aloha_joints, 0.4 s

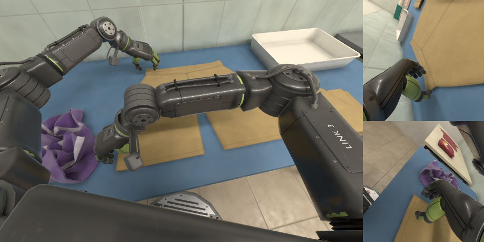R joints 87 -7 -90 105 85 -54 5, 216 214 827, 0 -1 -100, -31 95 -1, 50, tips 15 14 124, 21 79 125, 4 79 125, -12 80 122, -27 82 109. L joints 79 46 -74 67 101 -58 -64, 639 270 829, 33 10 -94, -31 95 -1, 50, tips 15 -14 124, 21 -79 125, 4 -79 125, -12 -80 122, -27 -82 109. Torso joints 279. Base. Head 10 55. Camera 93 15 1237, 56 10 -82, 17 -98 0
[1.380, 0.795, -1.287, 1.168, 1.759, -1.013, -1.116, 0.52, 0.015, -0.014, 0.124, 0.021, -0.079, 0.125, 0.004, -0.079, 0.125, -0.012, -0.080, 0.122, -0.027, -0.082, 0.109, 1.524, -0.127, -1.579, 1.828, 1.478, -0.948, 0.083, 0.52, 0.015, 0.014, 0.124, 0.021, 0.079, 0.125, 0.004, 0.079, 0.125, -0.012, 0.080, 0.122, -0.027, 0.082, 0.109, 0.279, 0.000, 0.000, 0.000, 0.174, 0.961]

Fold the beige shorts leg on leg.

[1.307, 0.786, -1.255, 1.126, 1.790, -0.945, -1.174, 0.52, 0.015, -0.014, 0.124, 0.021, -0.079, 0.125, 0.004, -0.079, 0.125, -0.012, -0.080, 0.122, -0.027, -0.082, 0.109, 1.483, -0.140, -1.626, 1.820, 1.420, -0.936, 0.094, 0.52, 0.015, 0.014, 0.124, 0.021, 0.079, 0.125, 0.004, 0.079, 0.125, -0.012, 0.080, 0.122, -0.027, 0.082, 0.109, 0.279, 0.000, 0.000, 0.000, 0.174, 0.961]
